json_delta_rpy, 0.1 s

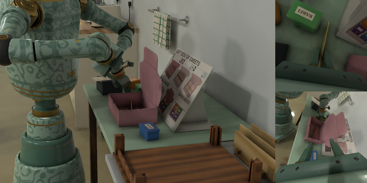R 434 -234 1057, 0 83 -55, 45 49 75, 56. L 349 227 804, 35 30 -89, 66 -75 0, 15. Base. Camera 897 -1561 1412, -26 92 -30, 96 28 1

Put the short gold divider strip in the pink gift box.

{"left": {"grip": 0.00}}
